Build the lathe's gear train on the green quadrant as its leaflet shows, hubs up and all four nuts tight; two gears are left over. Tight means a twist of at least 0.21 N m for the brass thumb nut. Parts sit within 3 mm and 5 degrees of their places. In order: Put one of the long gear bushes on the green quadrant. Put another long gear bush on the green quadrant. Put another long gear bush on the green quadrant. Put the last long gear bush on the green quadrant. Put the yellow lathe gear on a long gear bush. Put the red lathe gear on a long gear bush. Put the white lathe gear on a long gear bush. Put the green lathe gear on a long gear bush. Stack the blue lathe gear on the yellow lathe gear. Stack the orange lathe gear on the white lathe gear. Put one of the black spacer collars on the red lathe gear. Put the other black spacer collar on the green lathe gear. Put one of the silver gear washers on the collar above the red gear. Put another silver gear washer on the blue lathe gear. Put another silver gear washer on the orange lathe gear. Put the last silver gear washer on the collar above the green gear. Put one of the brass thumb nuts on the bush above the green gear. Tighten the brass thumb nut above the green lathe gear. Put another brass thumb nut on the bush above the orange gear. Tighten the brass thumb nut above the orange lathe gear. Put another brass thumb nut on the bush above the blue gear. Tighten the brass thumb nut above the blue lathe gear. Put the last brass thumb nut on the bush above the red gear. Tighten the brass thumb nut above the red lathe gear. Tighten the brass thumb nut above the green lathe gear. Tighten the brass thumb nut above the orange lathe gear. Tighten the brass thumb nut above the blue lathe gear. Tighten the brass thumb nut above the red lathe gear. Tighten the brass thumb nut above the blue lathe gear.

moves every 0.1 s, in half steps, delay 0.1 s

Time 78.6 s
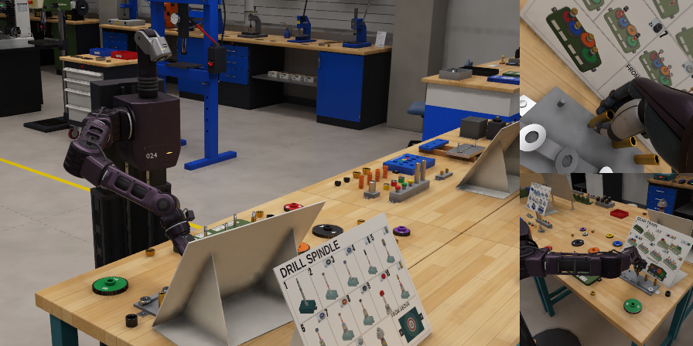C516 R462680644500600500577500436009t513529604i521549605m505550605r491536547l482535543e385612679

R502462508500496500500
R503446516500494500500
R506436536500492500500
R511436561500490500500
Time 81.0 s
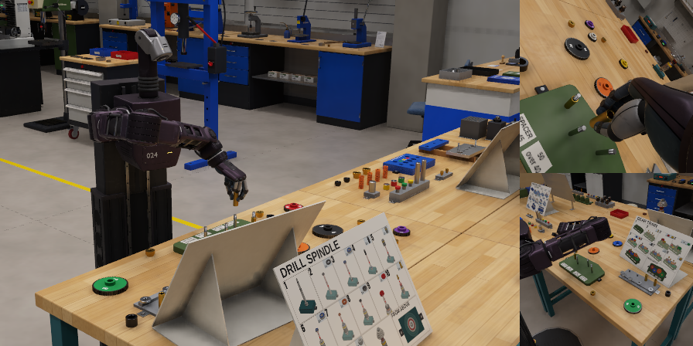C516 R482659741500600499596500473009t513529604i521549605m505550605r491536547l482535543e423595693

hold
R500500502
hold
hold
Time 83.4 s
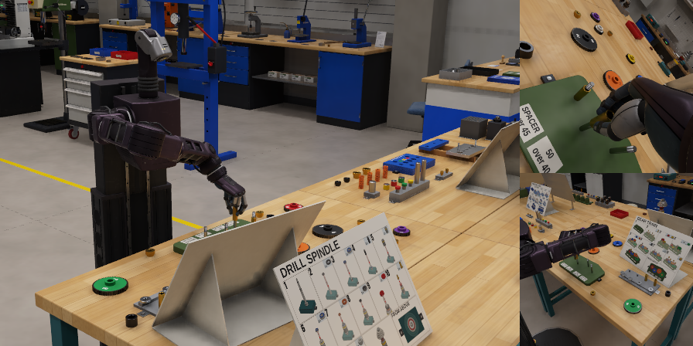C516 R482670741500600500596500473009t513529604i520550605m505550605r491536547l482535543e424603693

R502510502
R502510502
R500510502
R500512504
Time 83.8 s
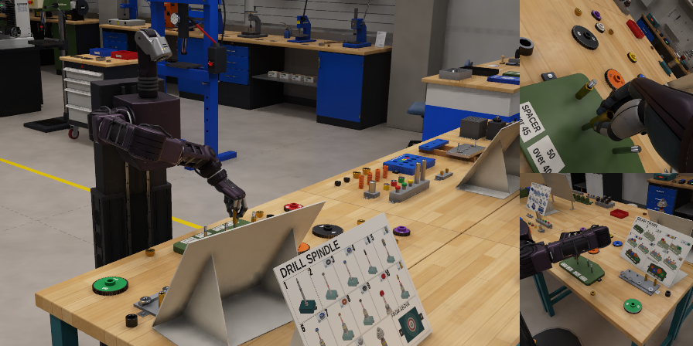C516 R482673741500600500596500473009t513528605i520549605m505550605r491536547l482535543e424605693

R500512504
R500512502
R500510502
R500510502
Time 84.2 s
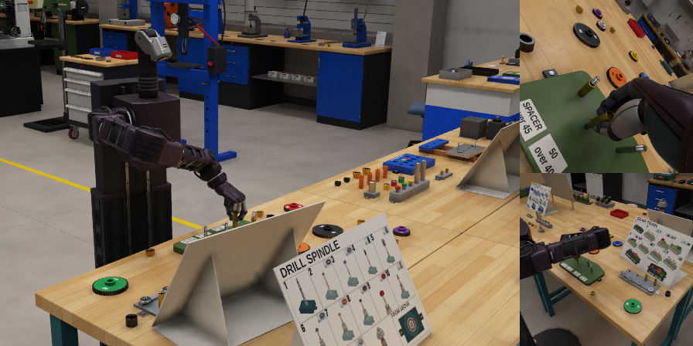C516 R482675741500600500596500473009t513528605i520549605m505550605r491536547l482535543e425607693

R500512504
R500512504
R500512502
R500510502
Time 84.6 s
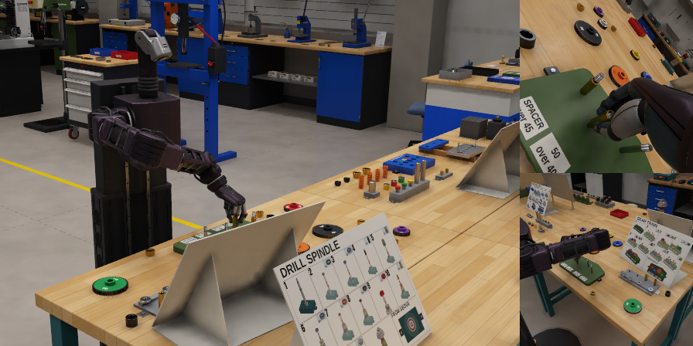C516 R482678741500600500596500473009t513529604i520549605m505551605r491536547l482535543e425609693

R500510502
R500512502t500511496i499495498
R500512502
R500510504
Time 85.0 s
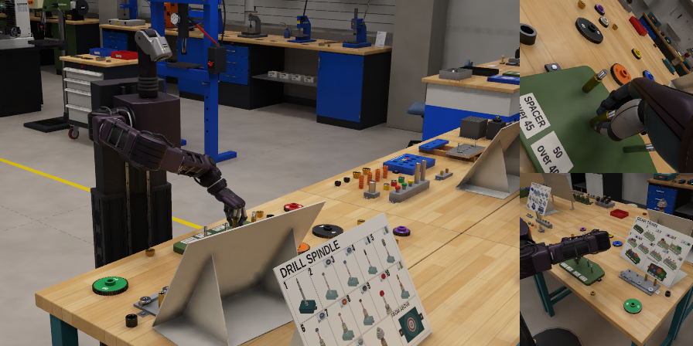C516 R482680741500600500596500473009t513529604i520550605m505551605r491536547l482535543e425611693

R500506502
hold
Rt501507498i500497499m499496498
hold
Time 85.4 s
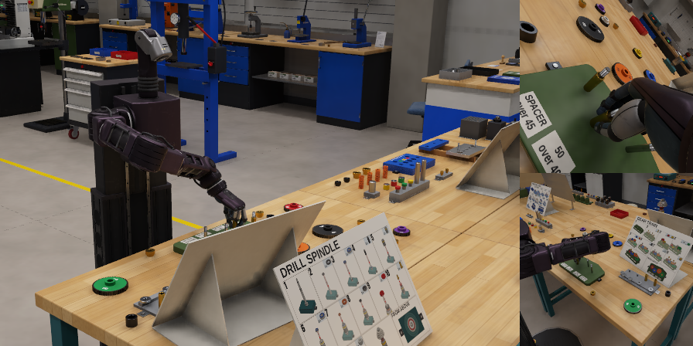C516 R482681741500600500596500473009t512528604i520550605m505551605r491536547l482535543e425612694

hold
Rt502508498
hold
R502502502
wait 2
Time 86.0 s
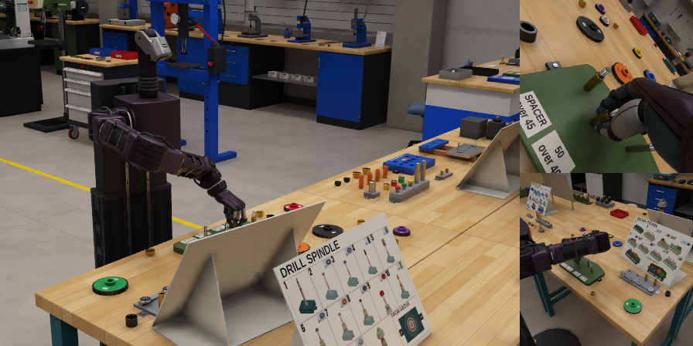C516 R482681741500600500596500473009t513528604i521550605m504550604r491536547l482535543e425612694

Rt501509497i499496499
Rt501510497m501496499
Rt501511496i499495498m501495498
Rt501506498i499498499m500497499
Rt500499500i500501500m499500500
Rt500498500i500502500m499502500
Rt500496500i500504500m500504500
Rt500493500i500508500m500507500r500500501l500500501
Rr501497503l500499503
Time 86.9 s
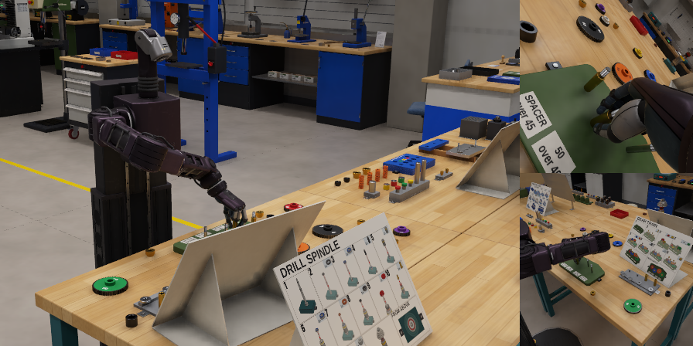C516 R482681741500600500596500473013t512526604i521551605m504552605r491536547l482535543e425612694

Rt500496500m501503500r500498505
Rr500499503l501499504
Ri499500500r500500502l500500503
Rr500500502
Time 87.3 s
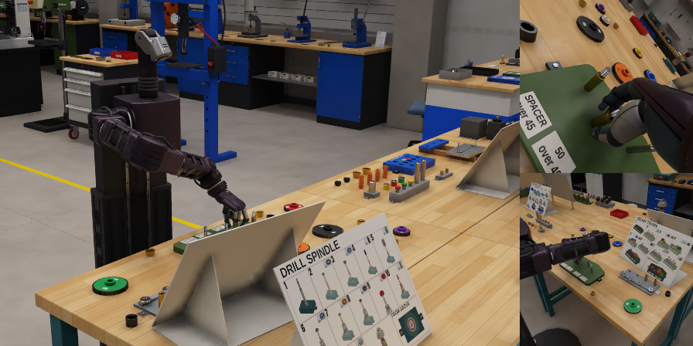C516 R482681741500600500596500473025t512520604i521558605m505558605r491534551l482534546e425612694

hold
Rr500500502l500500501
Rr500500502
R500496502
R500482502r500500502l501499501
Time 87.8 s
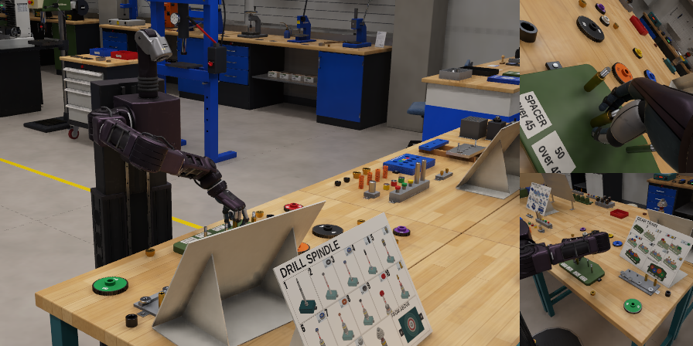C516 R482681741500600500596500473025t512520604i520558605m505558605r492534554l481534549e425612694

R500462502r500500501
R500434502
R498414496500502500500t500498500i500503500m500503500
R491412474500514500500
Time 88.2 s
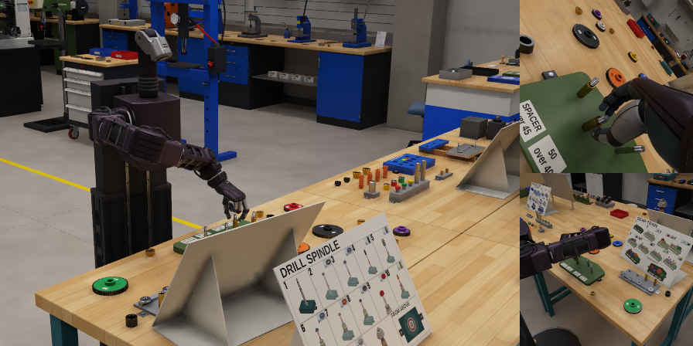C516 R482672741501600500596499473025t512520604i520558605m505558605r492533555l482533550e424607693

R485424443500526500500
R476454415500532500500e443444477
R473480397500534500500e437452477
R471498390500536502500e435476475
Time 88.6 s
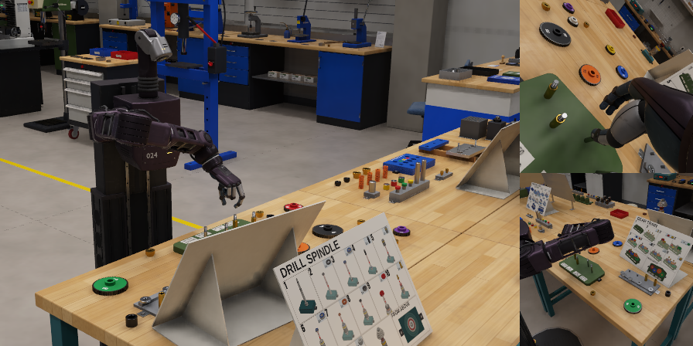C516 R478659727501600500590499456030t512518604i520561605m505561605r492533555l482533550e416594689

R471504390500536502500e433496473
R471506390500536500500e437504477
R471506388500536500500
R471506390498534500500
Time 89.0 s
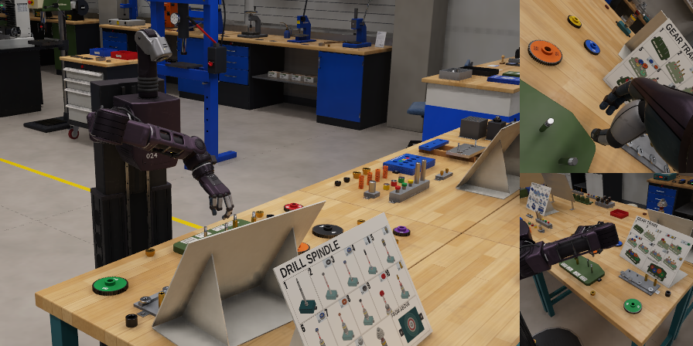C516 R472660704501600501576500435030t512518604i520561605m505561605r492533555l482533550e402592684

R471506390498534502500
R471504390498536500500
R471506390500536500500
R471506390500536500500
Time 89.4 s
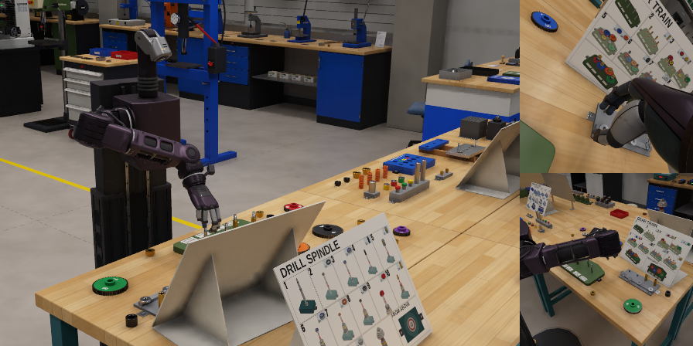C516 R466661681501600500557500418030t512518604i520561605m505561605r492533555l482533550e392593681

R471506390498536500500
R471504390498536500500
R473504391498534500500
R471506390498534502500
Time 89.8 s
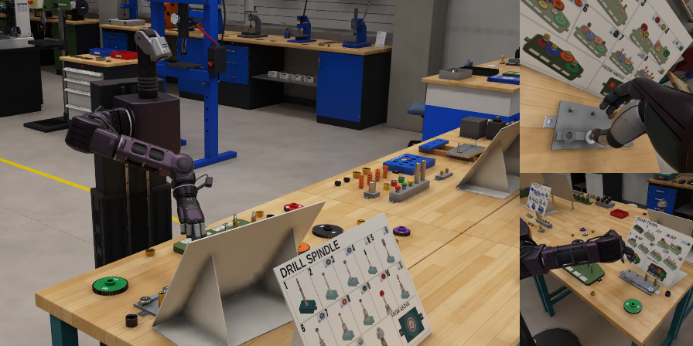C516 R460662658501600501535501406030t512518604i520561605m505561605r492533555l482533550e386596680

R473512395498534502500
R477522405498532500500
R480534421498530500500
R488538453498520500500
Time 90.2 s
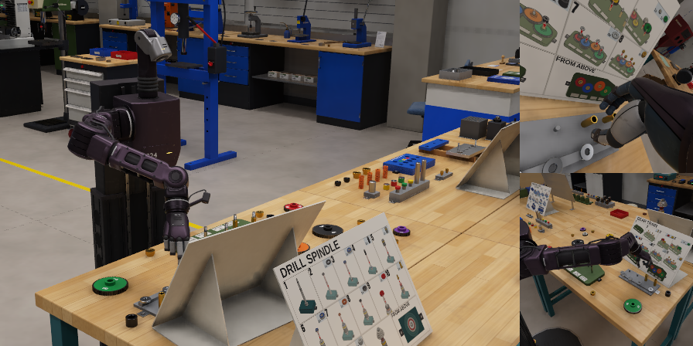C516 R454666637500600501512501401030t512518604i520561605m505561605r492533555l482533550e388600680

R497536482498512500500
R502522498
R502508504
hold
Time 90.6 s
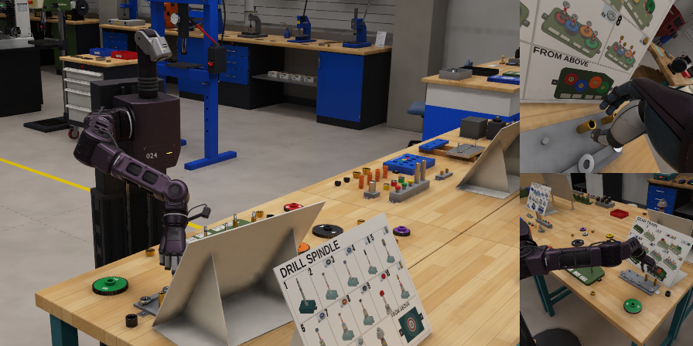C516 R453672632500600500504500400030t512518604i520561605m505561605r492533555l482533550e392605680

hold
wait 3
R502496504
hold
hold
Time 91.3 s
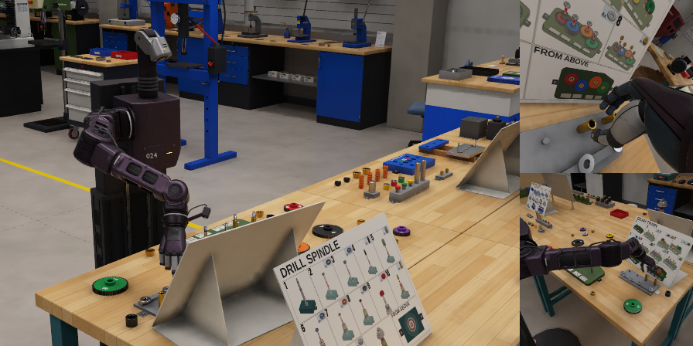C516 R453672632500600500505500400030t512518604i520561605m505561605r492533555l482533550e392605680

hold
R500514502t501503500
R500528502t501508499i500497500m500498500r500500499l500500499
R500534502t500502500i500499500m500500501r500501500l501500500
R500532502t500505499i500497500m500497500r500500499l500500499
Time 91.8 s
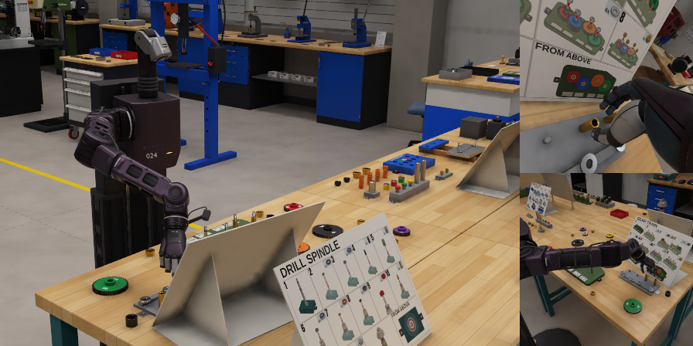C516 R453675632500600500505500400027t513521604i520560605m505560605r492533555l482533550e392607680

R500532504t500497500i500499500m500499500r500500501l500500501
R500530504m500499500
R502522502t500496501
R502514502
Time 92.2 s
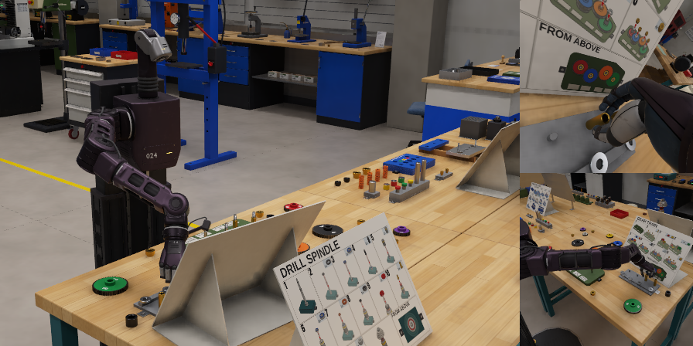C516 R453682632500600500504500400024t513522604i520558605m505559605r492533556l482533550e394611680

hold
hold
hold
R500498502t500506500i500496500m500495500
hold
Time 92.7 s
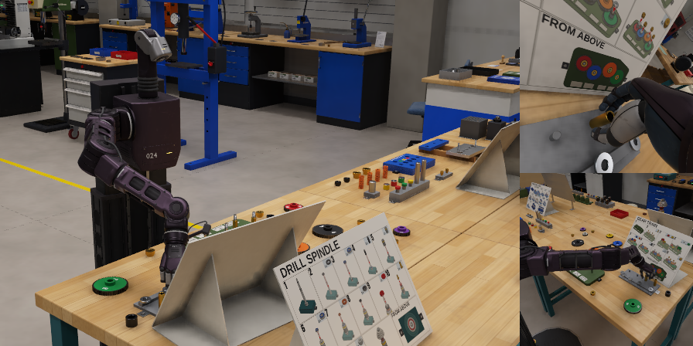C516 R453684632500600500505500400026t513520605i520558605m505559605r492534556l482533550e394612681

Ri500496500m500495500
Rt500505500i500496500m500495500
Rt500504500i500496500m500495500
Rt500505500i500496500m500495500
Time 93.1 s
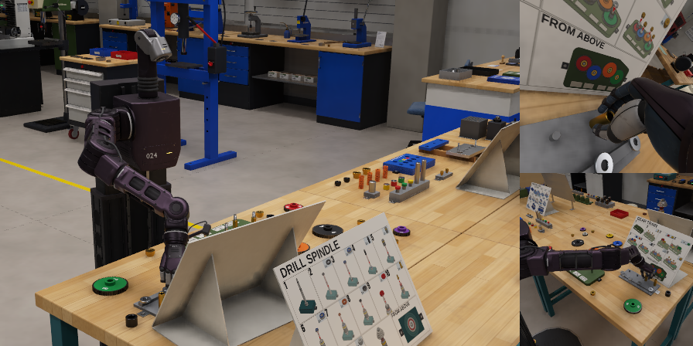C516 R453684632500600500505500400015t513526605i520553605m505553605r492534556l482533550e394612681

Rt500500499i500496500m500499500
Rt500499499i500495500m500500499
Rt500506498i500499499m500497498r500500499
Rt501512497i499499499m500495498r500500498l500500498
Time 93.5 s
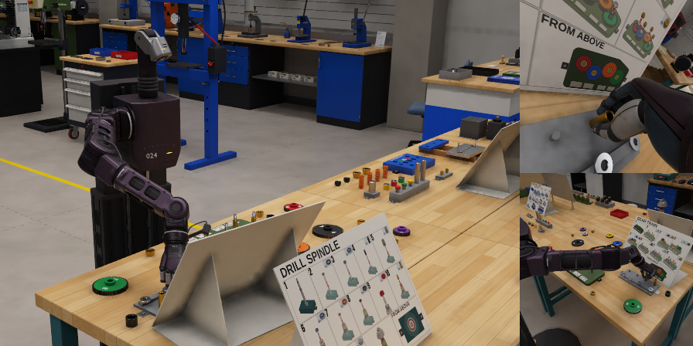C516 R453684632500600500505500400012t513525604i520549606m505551605r492534556l482533550e394612681

Rr500500497
Ri499497499m499495499l501500498
Rm499494498r500500498l501500498
Ri500495499r500500498
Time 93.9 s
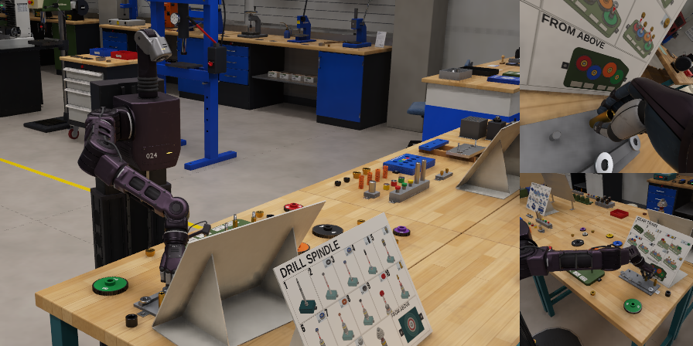C516 R453684632500600500505500400009t513529604i520551605m505551606r492533553l482533548e394612681

Rr500500498l500500498
Rr500500498l500500498
Rr500500498
Rm500494497r500500498l500501498
R500490502r500500498
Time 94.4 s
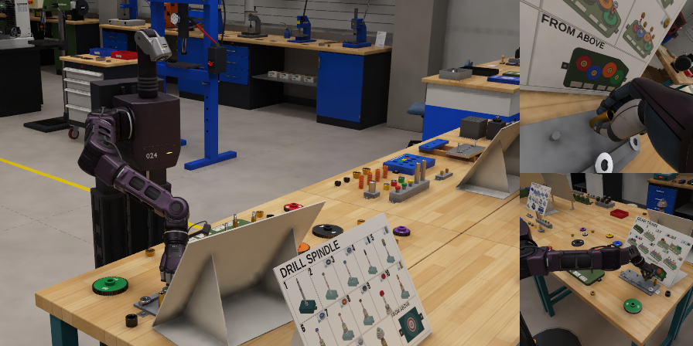C516 R453684632500600500505500400009t513528604i520550605m505550606r492533550l482533545e394612681

R500480504
R500474504
R500474504t500510497i499496498r500501499l500501499
R502470502500498500500
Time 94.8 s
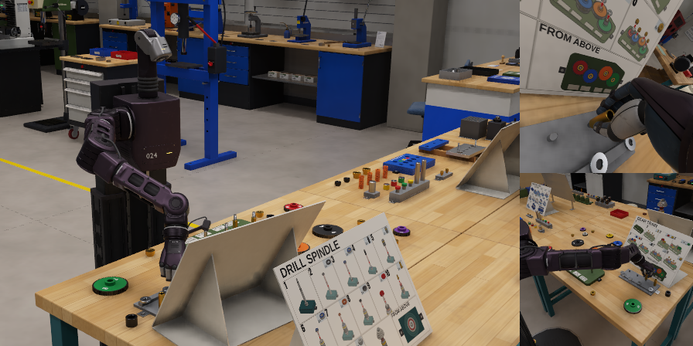C516 R453680632500600500505500400009t513528604i520550605m505550605r492533549l482534544e393610680

R502464504500494500500t500511497l500501499
R503450514500488500500r500501499
R507436528500480500500
R515434557500474500500i499495499
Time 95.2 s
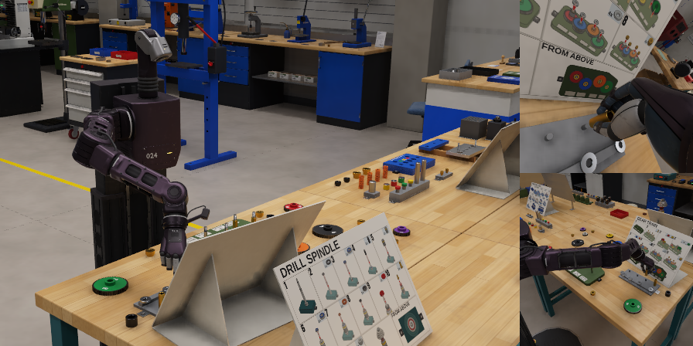C516 R453672634500600500510500401009t513528604i520550605m505550605r492535547l482535543e391606680

R520442581500470500500t500512496i499495498m500493497r499501500
R527458599500468500500
R529474608502468502500
R529484610502468502500
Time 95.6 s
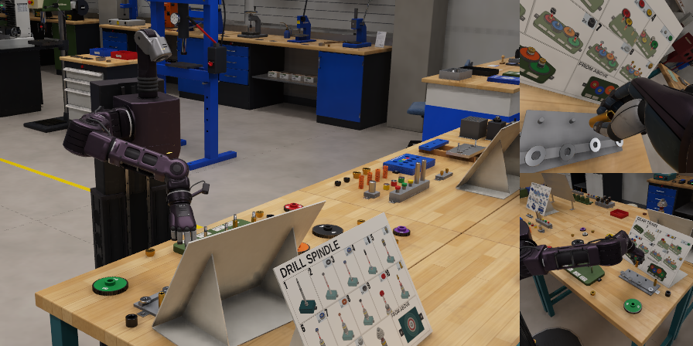C516 R458662650500600500531499405009t513529604i520550605m505550605r491535547l482535543e385598680

R529486612500466500500
R531486612500466500500e516480505
R531488612502468500500
R531486612502468500500
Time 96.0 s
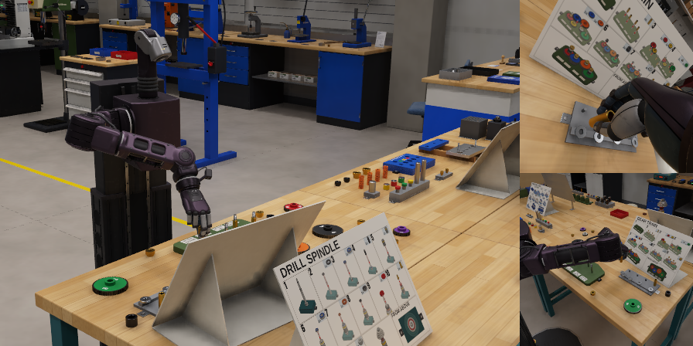C516 R464659672500600499553499415009t513529604i520550605m505550605r491536547l482535543e386595681

R529486614502466500500
R529486612502466500500
R529488612502468500500
R531488612500468500500
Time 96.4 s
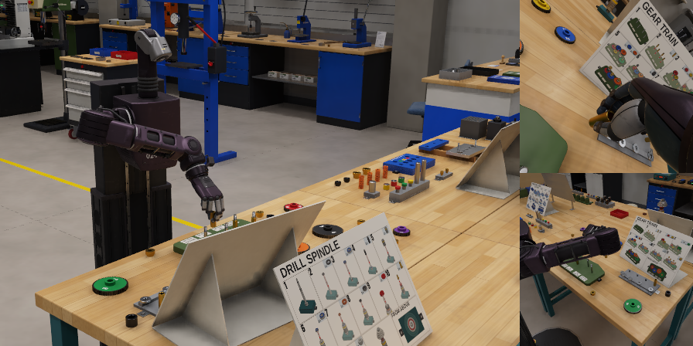C516 R470656695500600500571500429009t513529604i520550605m505550605r491536547l482535543e393592682

R529490610500468500500
R527498601500470500500e555490519
R522508585502474500500
R515518559502480500500
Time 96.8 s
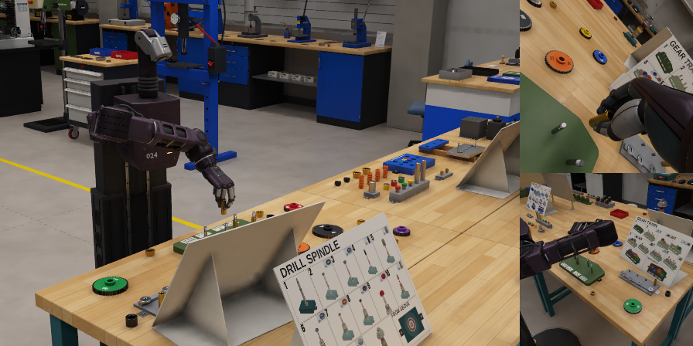C516 R476656718500600500586500448009t513529604i520550605m505550605r491536547l482535543e407590686

R509526530500488500500
R503520512500494500500
hold
hold
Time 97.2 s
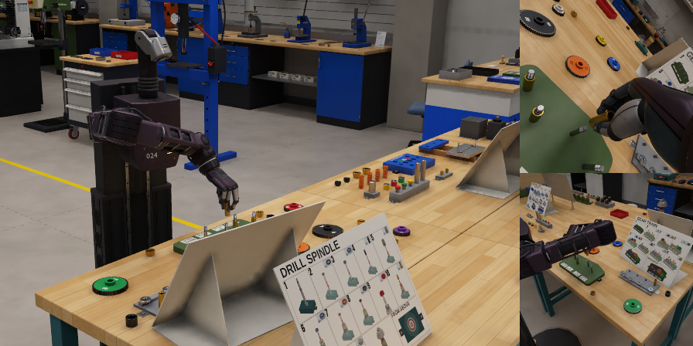C516 R477659721500600500588500453009t513529604i520550605m505550605r491536547l482535543e410593687

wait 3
R500500502
hold
R500500502
hold
hold
R500502502
R500506502498500500500t499512497r500501499
R498510502
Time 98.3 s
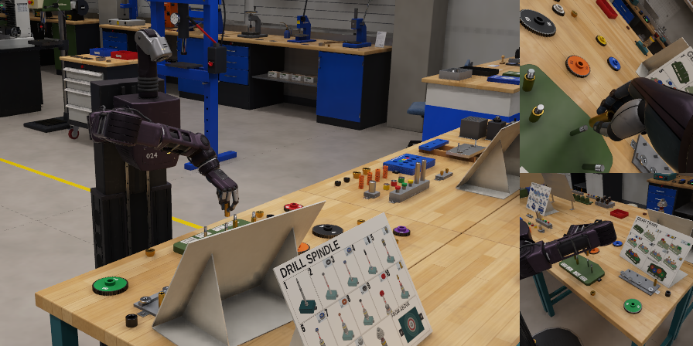C516 R477660721500600500588500453009t513529604i520550605m505550605r491536547l482535543e410593687

R498510504498500502500
R500510504498500502500
R500510504496500502500
R500512504
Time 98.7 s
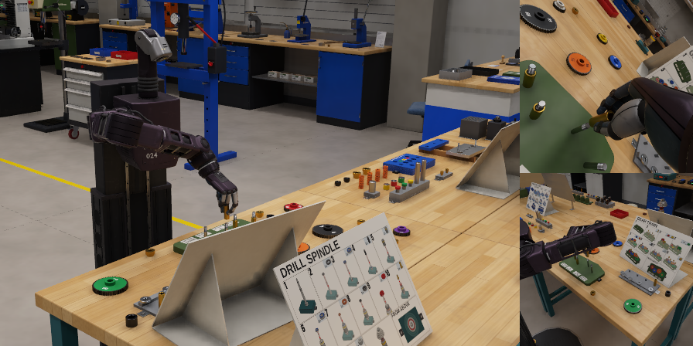C516 R476662721499600499588500453009t512528605i520550604m505550605r491536547l482535543e411594687

R498510504
R500510504498500500500
R500512502
R500512502
